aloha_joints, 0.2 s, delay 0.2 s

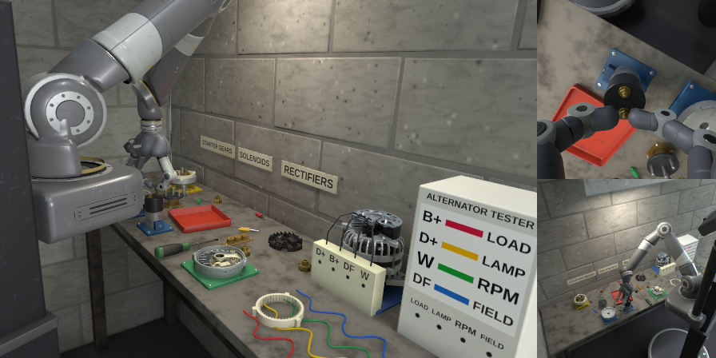R joints 20 47 61 121 -73 57 -33, 452 228 128, 0 0 -100, -8 100 0, 9, tips 0 -20 156, 30 119 162, 0 12 157, -30 122 159. Torso joints 833. Base. Camera -317 -646 472, 82 51 -26, 53 -84 5
[0.341, 0.827, 1.060, 2.108, -1.281, 1.003, -0.571, 0.06, 0.000, -0.020, 0.156, 0.030, 0.119, 0.162, 0.000, 0.012, 0.157, -0.030, 0.122, 0.159, 0.833, 0.000, 0.000, 0.000]

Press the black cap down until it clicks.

[0.328, 0.840, 1.039, 2.110, -1.298, 0.984, -0.548, 0.09, 0.000, -0.020, 0.157, 0.030, 0.125, 0.156, 0.000, 0.018, 0.160, -0.030, 0.125, 0.157, 0.833, 0.000, 0.000, 0.000]
